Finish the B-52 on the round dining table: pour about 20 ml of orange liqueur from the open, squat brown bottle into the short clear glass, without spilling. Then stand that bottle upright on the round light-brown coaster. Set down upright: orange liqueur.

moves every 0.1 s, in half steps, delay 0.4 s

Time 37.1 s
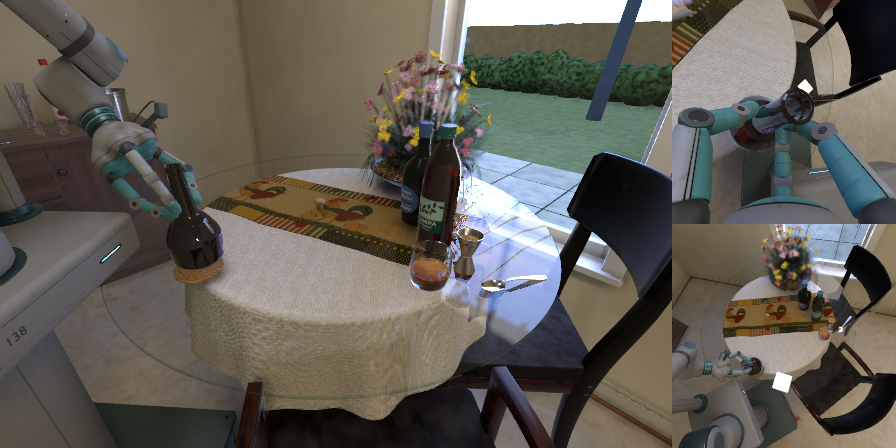C529 R424570398562571468455499411021t500452678i504503678m491503679e369440351

hold
hold
hold
hold
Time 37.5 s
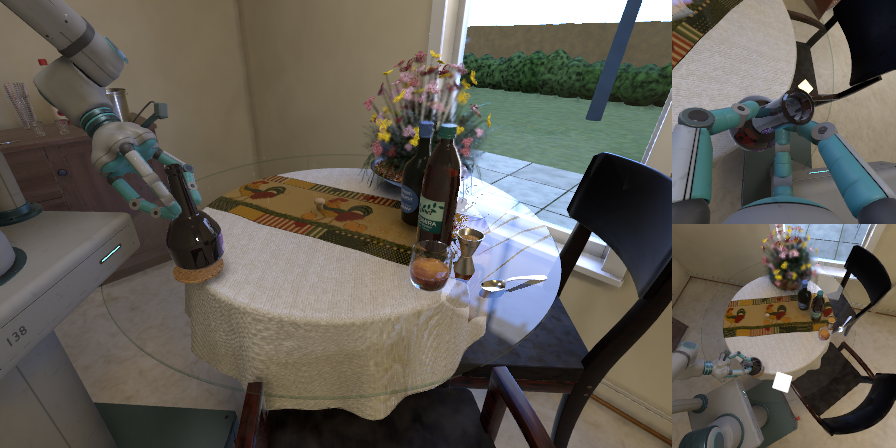C529 R424570398562571468455499411021t500452678i504503678m491503679e369440351

hold
hold
hold
hold
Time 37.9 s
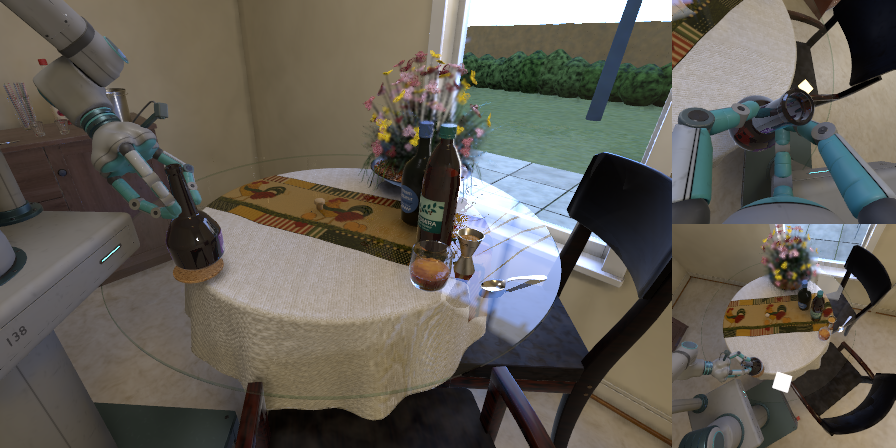C529 R424570398562571468455499411021t500452678i504503678m491503679e369440351

hold
R498496501502506499500
R497498502503512501500
R498502504503516501500
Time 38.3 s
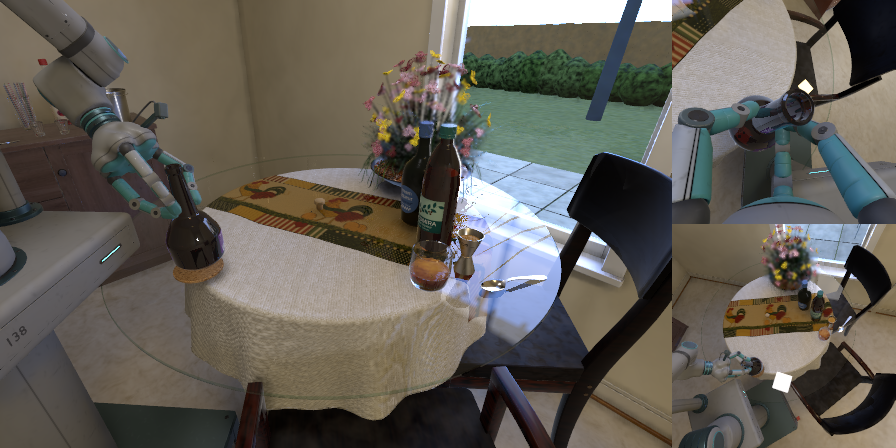C529 R424570398562571468455499411021t500452678i504503678m491503679e369440351

R498506504500520500500
R498510504500518500500
R499510503502512499500
R499508503
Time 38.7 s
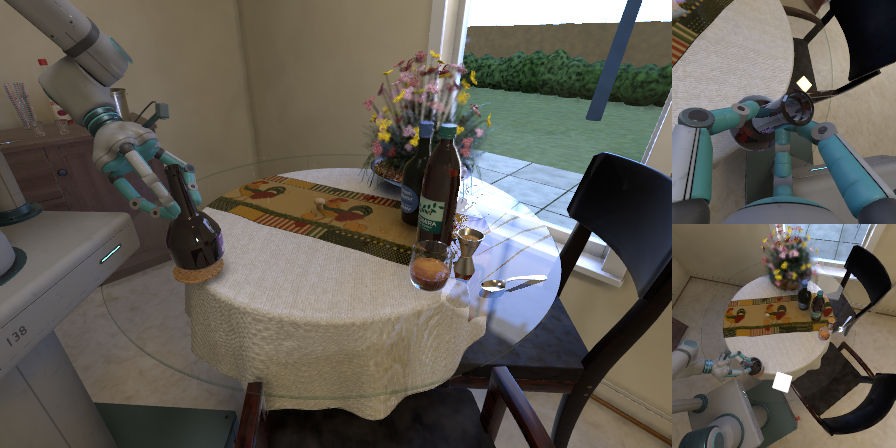C529 R423570398560572465450499414021t500452678i504503678m491503679e370440352

R498504501
hold
hold
hold
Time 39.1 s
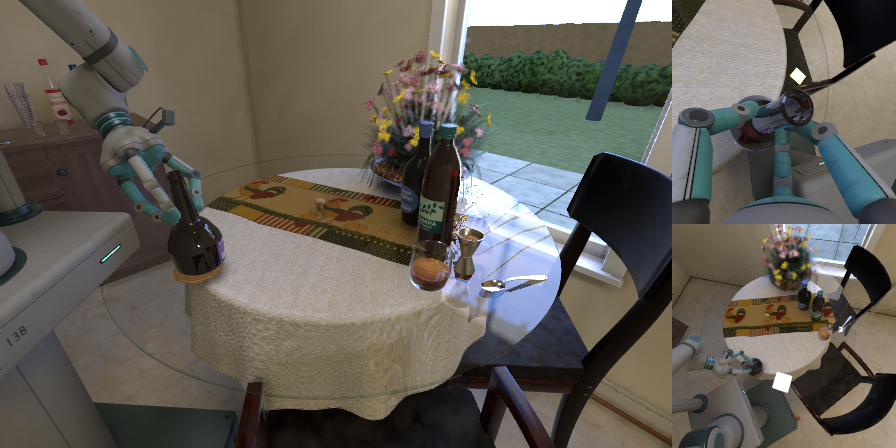C529 R423573398555572458440499420021t500452678i504502678m492502678e373442361

hold
hold
R502502499500500500500t500491500i492496493m509497493
Rt500471501i508505501m493507501
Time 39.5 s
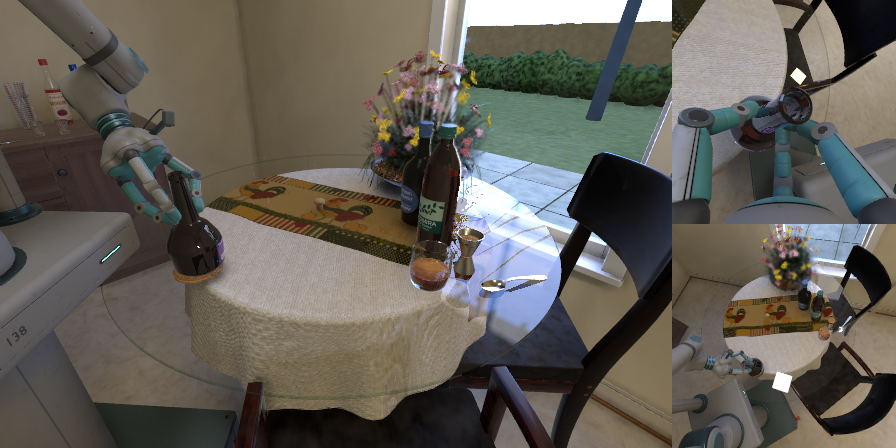C529 R423574398555572458440499420021t500452678i504502678m492502678e373442361

Rt500471500i508506501m493507501
R500500500500500500500t500470498i508507501m493508501
Rt500486499i508505500m492505500
Rt500497500i509505500m491505500
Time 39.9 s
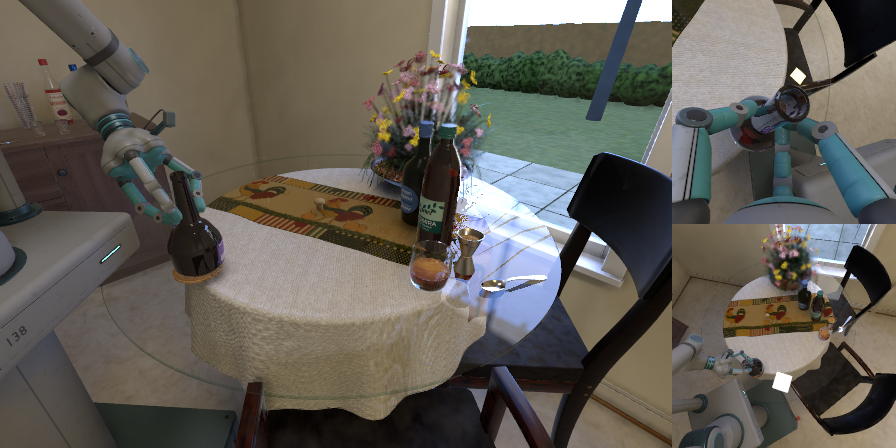C529 R423574398555572458440498420026t500446679i506501678m491501677e373442361

Rt500504501i509505500m490505500
Ri510506500m490506501
Ri510506501
Rt500501500
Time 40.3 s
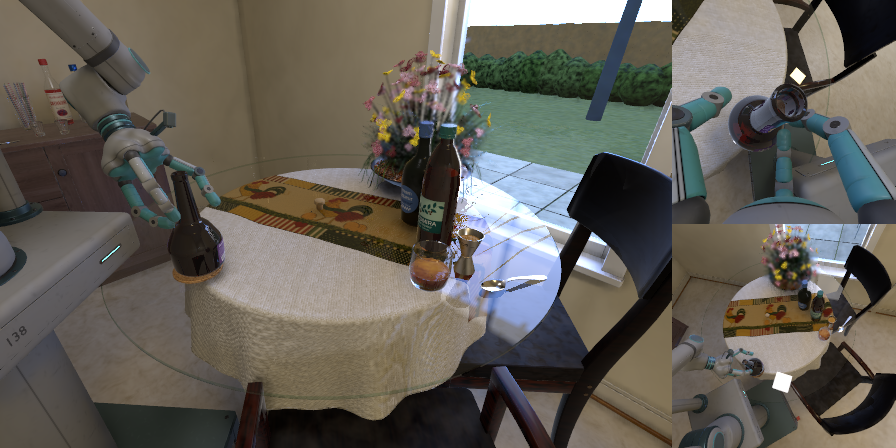C529 R423574398555572458440498420063t500413678i515509678m482510678e373442361

hold
Ri501501500
R498498501
R495494503
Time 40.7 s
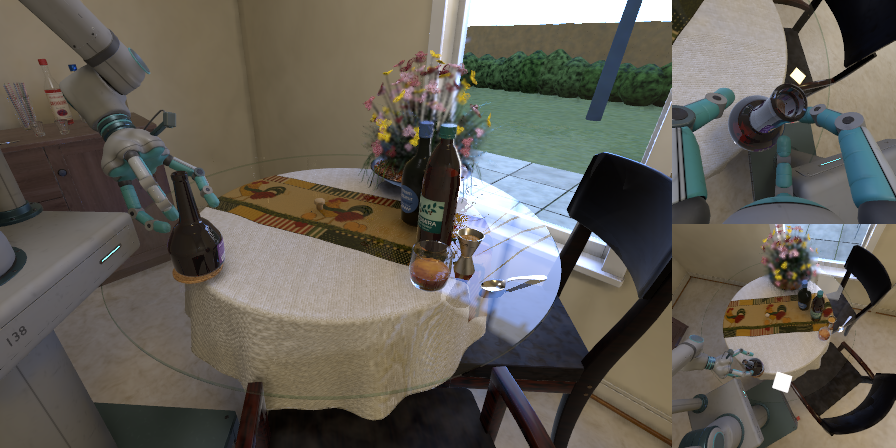C529 R423574398555572458440498420078t500418679i527515679m472516679e373442361

R490486506
R479472511
R470458516
R465442524
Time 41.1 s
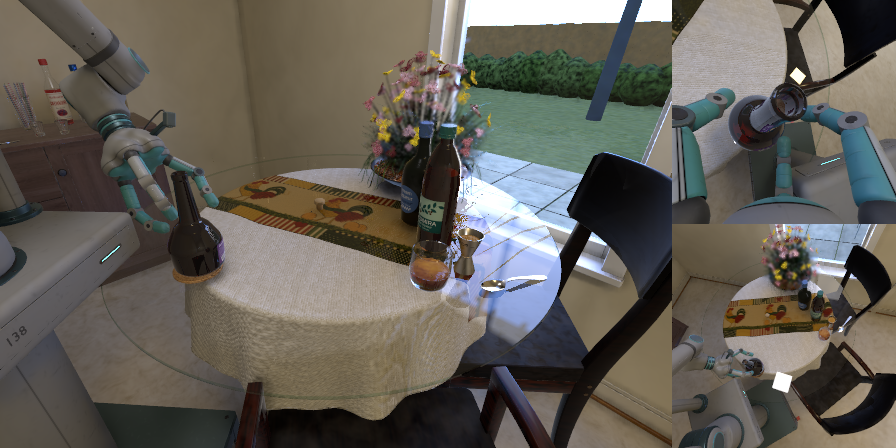C529 R423574398555572457440498420079t500418679i529517679m471517679e373442361

R465432526
R470430523
R477434519
R486450511
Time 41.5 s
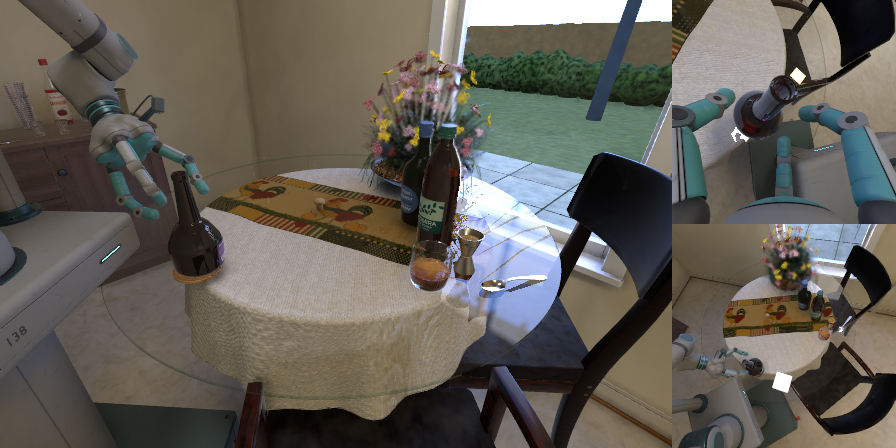C529 R418566401555572458440499420079t500418679i529517679m471517679e371441357

R493470504
R498486501
hold
hold
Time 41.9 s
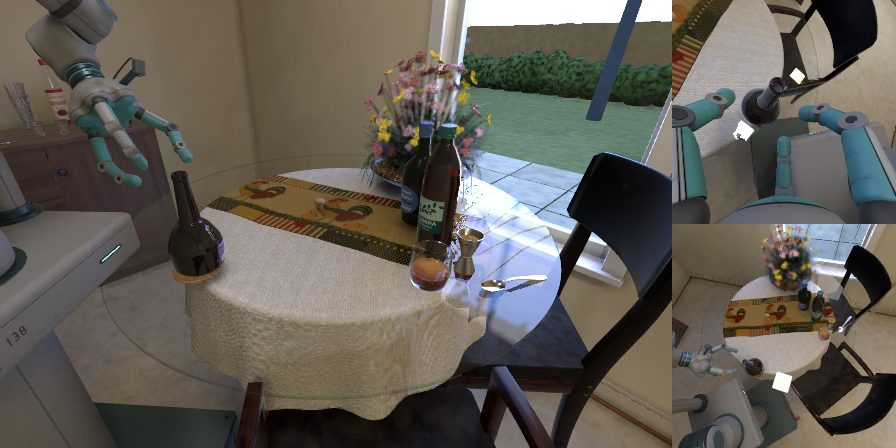C529 R411551406555572458441499420079t500418679i529517679m471517679e369439350

hold
hold
hold
hold
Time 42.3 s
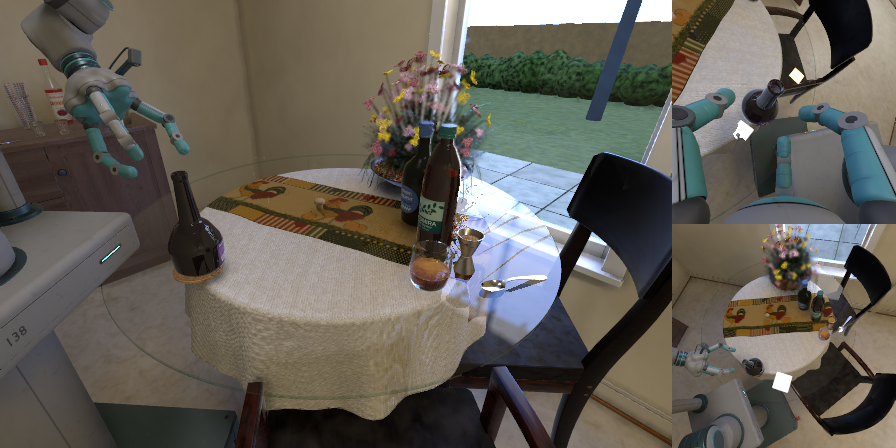C529 R411549406555572458440498420079t500418679i529517679m471517679e368439348

hold
hold
hold
hold
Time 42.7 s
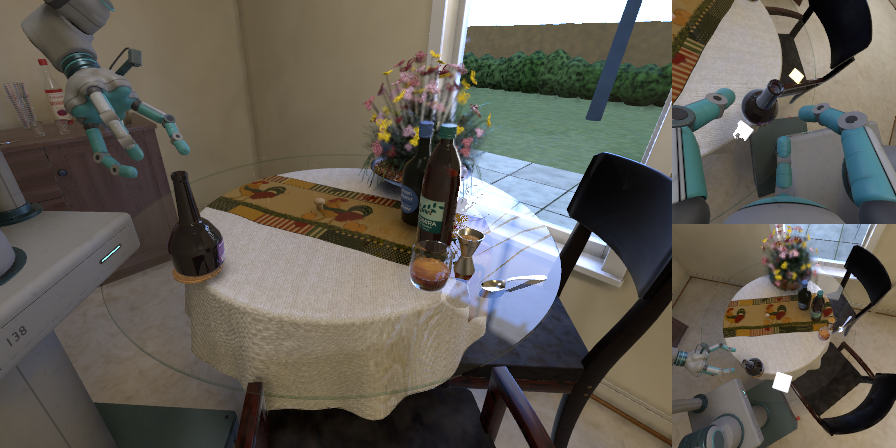C529 R411549406555572458440498420079t500418679i529517679m471517679e368439348

hold
hold
hold
hold
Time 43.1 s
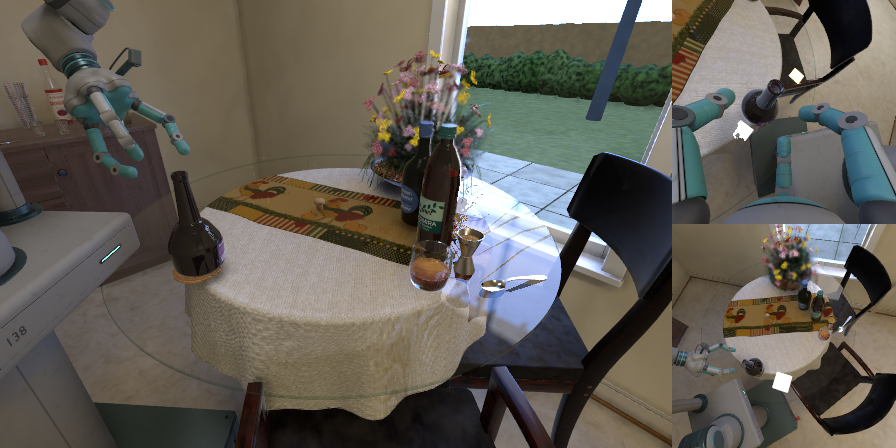C529 R411549406555572458440498420079t500418679i529517679m471517679e368439348

hold
hold
hold
hold
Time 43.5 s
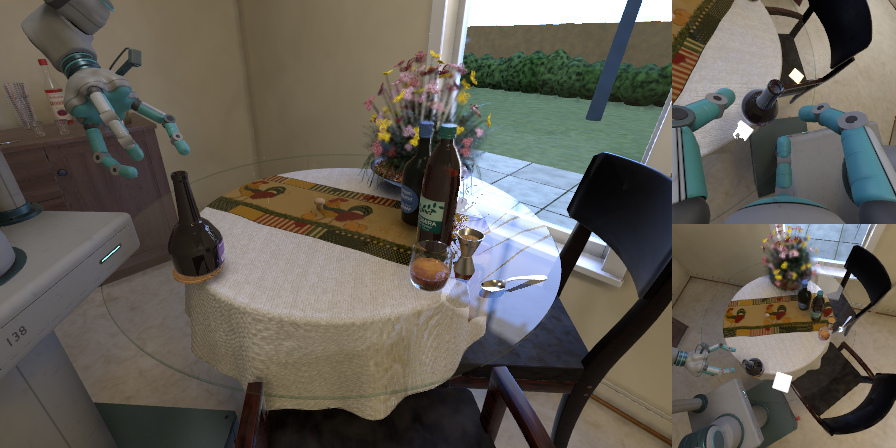C529 R411549406555572458440498420079t500418679i529517679m471517679e368439348

hold
hold
hold
hold
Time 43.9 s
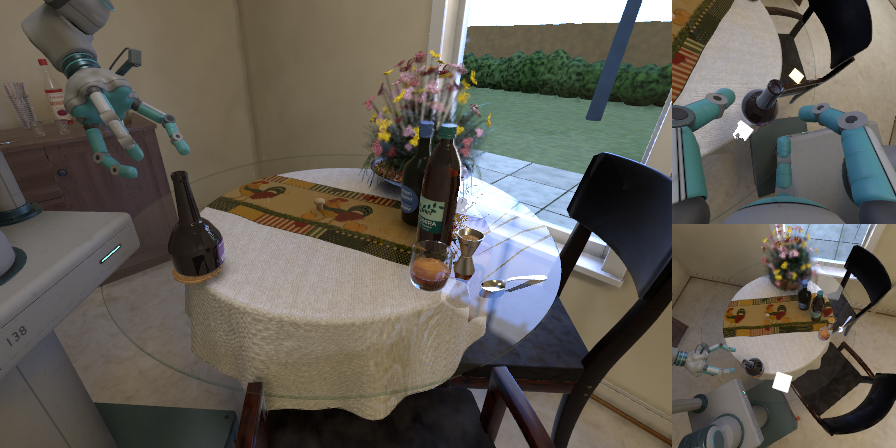C529 R411549406555572458440498420079t500418679i529517679m471517679e368439348

done
